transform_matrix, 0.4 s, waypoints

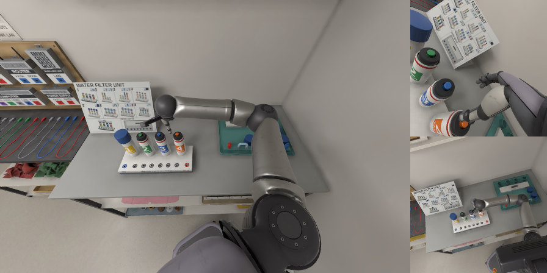R 561 -113 226, 1 1 -100, 98 -18 1, 68, tips 12 -1 105, 20 80 105, 5 79 105, -8 34 56. Base. Head -31 52. Camera 116 -40 673, 53 -32 -79, -51 -86 0
matrix: 0.184 0.983 0.007 0.561 0.983 -0.184 0.008 -0.113 0.009 0.005 -1.000 0.226; gripper: 0.068; thumb: 0.012 -0.001 0.105; index: 0.020 0.080 0.105; middle: 0.005 0.079 0.105; ring: -0.008 0.034 0.056
base: 0.000 0.000 0.000
head: -0.538 0.901

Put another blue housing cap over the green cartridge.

matrix: 0.616 0.788 0.005 0.505 0.788 -0.616 0.004 -0.248 0.006 0.002 -1.000 0.190; ring: -0.008 0.034 0.055
